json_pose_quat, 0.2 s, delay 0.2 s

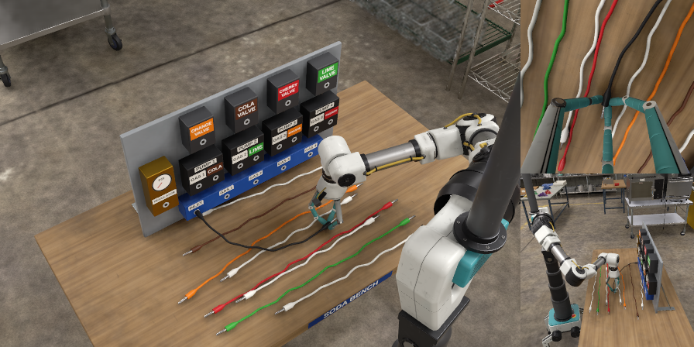R 458 -259 17, -1 0 -100, 93 -37 -1, 9, tips 0 -15 199, 6 6 197, -8 6 198. Base. Camera -214 737 1492, 47 -50 -73, -73 -68 -1
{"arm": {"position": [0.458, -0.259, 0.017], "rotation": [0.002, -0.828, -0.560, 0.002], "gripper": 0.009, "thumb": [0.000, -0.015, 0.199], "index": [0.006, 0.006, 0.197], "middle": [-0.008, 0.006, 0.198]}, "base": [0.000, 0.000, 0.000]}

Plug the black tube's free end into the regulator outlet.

{"arm": {"position": [0.458, -0.259, 0.040], "gripper": 0.000, "thumb": [0.000, 0.005, 0.192], "index": [-0.002, -0.009, 0.192], "middle": [0.004, -0.009, 0.192]}}
